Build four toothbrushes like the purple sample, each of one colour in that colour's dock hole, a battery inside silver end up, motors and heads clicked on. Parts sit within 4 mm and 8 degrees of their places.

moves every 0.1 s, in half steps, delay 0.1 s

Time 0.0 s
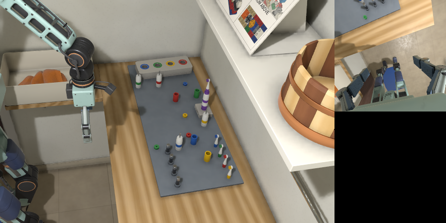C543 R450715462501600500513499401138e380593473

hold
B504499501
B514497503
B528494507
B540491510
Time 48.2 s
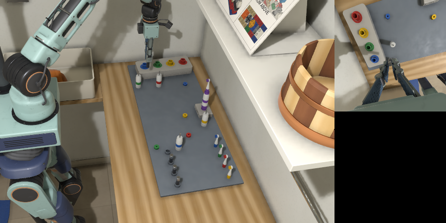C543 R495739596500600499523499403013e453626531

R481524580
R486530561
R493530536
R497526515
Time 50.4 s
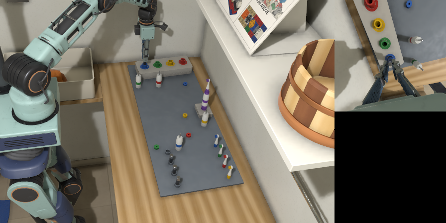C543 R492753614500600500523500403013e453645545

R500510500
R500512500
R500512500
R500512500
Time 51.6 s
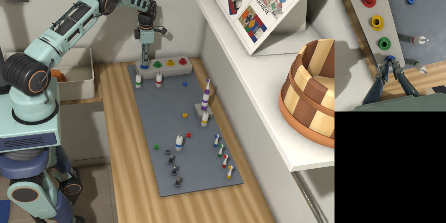C543 R492758613501600500523500403013e453648546

hold
R500502500501500502513
hold
R500500500500500500500
R500500500
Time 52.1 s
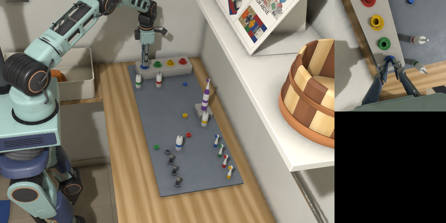C543 R492759613500600500523500403026e454648546

R501494502
R501482502
R500468497
R500458487
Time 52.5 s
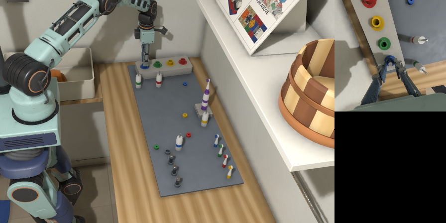C543 R492756614500600500523500403026e453645545

R507458467
R515460441
R519468417500500500500
R523476402500500497500e512430437
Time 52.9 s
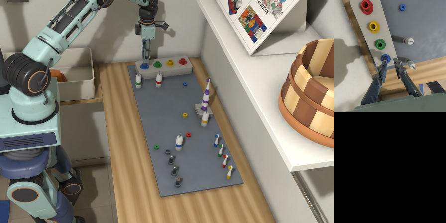C543 R494747604500600501523500403026e454632537

R524484393
R526490389
R525494392499500498500
R525496392
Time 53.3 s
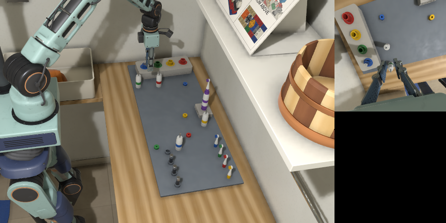C543 R498744584502600501523501403026e456622526

R526496389499500498500
R526498389
R525500392499500498500
R525500392
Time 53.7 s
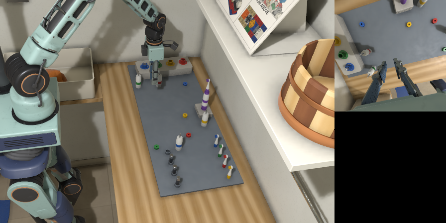C543 R504744557504600501523500403026e457612510

R526502389500500497500
R527502391
R525504392499502498500
R525506392499502498500
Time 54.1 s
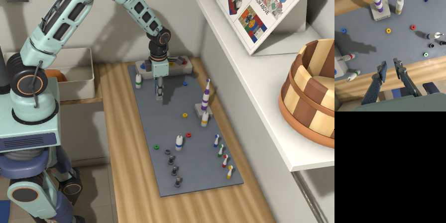C543 R509744533505600502523501403026e458608498

R525506392500500497500
R525506392
R524508390499500498500
R525512392
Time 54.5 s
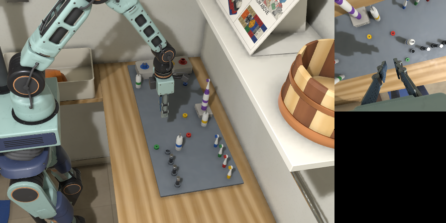C543 R514746509507600502523501403026e460607485

R524516393499500498500
R524520393
R523524402500500497500
R520530419
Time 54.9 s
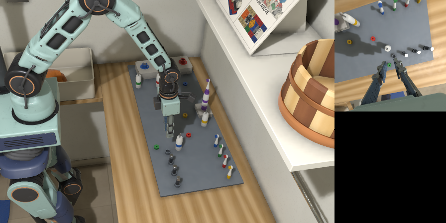C543 R519749488508600502523500403026e462609476

R513534445
R507532470
R503522488
R500510497
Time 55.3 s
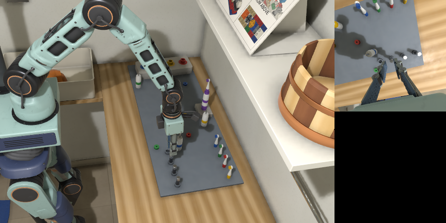C543 R521756475508600503523501403026e468614467

R500504500
hold
hold
hold
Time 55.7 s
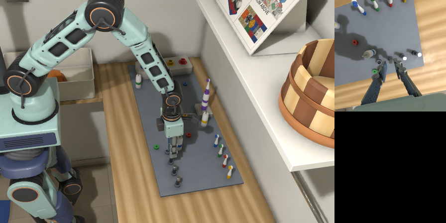C543 R522757474509600502523500403026e468614468

R500506500
R500516500
R500526500
R500528500499500498500
R500518500
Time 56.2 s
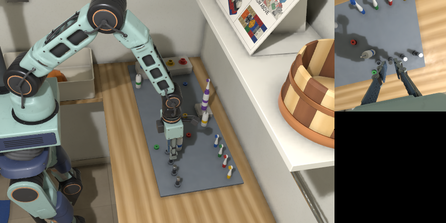C543 R522761474509600502523500403026e471617468

R500508500
R500502500
hold
R500500500498500501483
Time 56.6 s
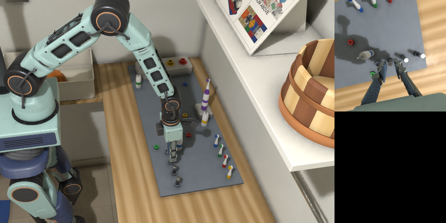C543 R522763474509600502523499403026e471618469

R500500500
hold
hold
hold
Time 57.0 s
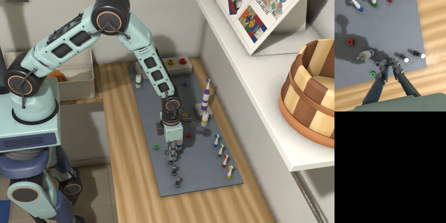C543 R522763474509600501523499403013e471618469

R500500500502500499496
R500500500502500499504
hold
hold
